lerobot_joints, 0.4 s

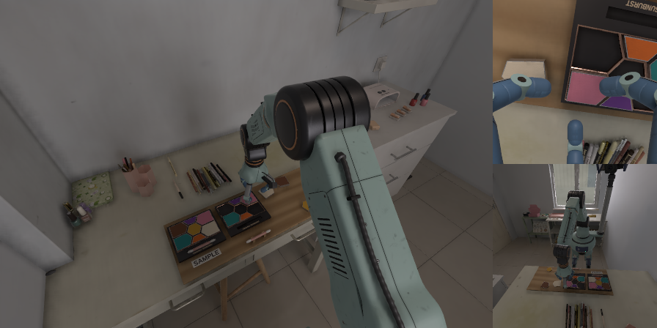R joints 10 35 89 3 45 -84, 520 -97 801, 0 0 -100, 31 95 0, 55, tips 0 -35 136, 31 18 137, -30 18 137. Torso joints 193. Base. Camera 50 172 1447, 65 -33 -68, -46 -89 0
{"j1.pos": 10.2, "j2.pos": 35.4, "j3.pos": 89.5, "j4.pos": 2.8, "j5.pos": 44.5, "j6.pos": -84.0, "grip.pos": 38, "thumb_x.pos": 0.0, "thumb_y.pos": -34.9, "thumb_z.pos": 136.3, "index_x.pos": 31.2, "index_y.pos": 17.7, "index_z.pos": 136.8, "middle_x.pos": -30.2, "middle_y.pos": 17.9, "middle_z.pos": 136.6, "t1.pos": 192.7, "forward.pos": 0.0, "left.pos": 0.0, "turn_left.pos": 0.0}

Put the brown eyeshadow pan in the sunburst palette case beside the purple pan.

{"j1.pos": 19.1, "j2.pos": 40.3, "j3.pos": 78.6, "j4.pos": 4.4, "j5.pos": 51.1, "j6.pos": -110.9, "grip.pos": 39, "thumb_x.pos": 0.0, "thumb_y.pos": -34.2, "thumb_z.pos": 136.3, "index_x.pos": 31.3, "index_y.pos": 17.7, "index_z.pos": 136.9, "middle_x.pos": -31.2, "middle_y.pos": 17.9, "middle_z.pos": 136.6, "t1.pos": 192.7, "forward.pos": 0.0, "left.pos": 0.0, "turn_left.pos": 0.0}
